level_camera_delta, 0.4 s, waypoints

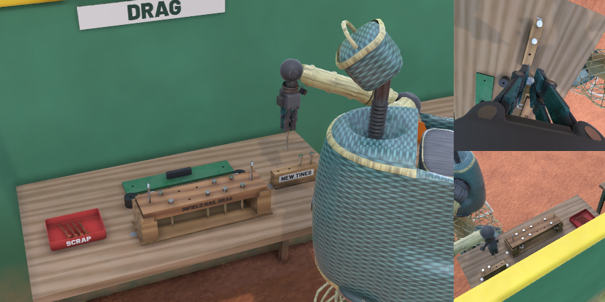R 236 1077 2027, 0 100 0, 37 0 -93, 14. Camera 2116, 0 51 86, 100 0 0

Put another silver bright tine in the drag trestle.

R376477428500500499486
